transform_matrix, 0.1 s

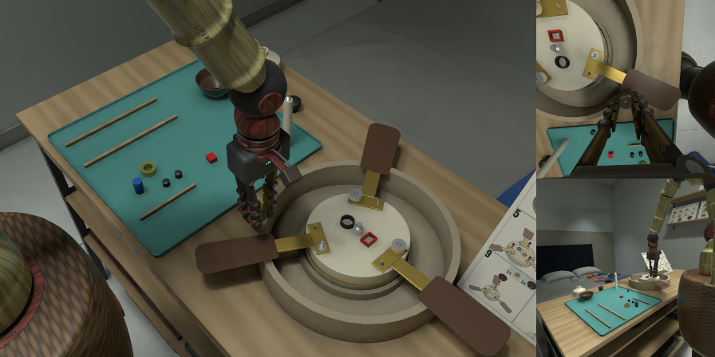R 475 -62 129, 0 1 -100, -100 -3 0, 23. Base. Camera 135 -542 868, 40 54 -74, 79 -61 -1
matrix: 0.031 -1.000 -0.001 0.475 -0.999 -0.031 0.010 -0.062 -0.010 0.001 -1.000 0.129; gripper: 0.023
base: 0.000 0.000 0.000

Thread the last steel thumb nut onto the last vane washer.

matrix: 0.459 -0.889 0.002 0.505 -0.889 -0.459 -0.001 -0.105 0.002 -0.002 -1.000 0.141; gripper: 0.000
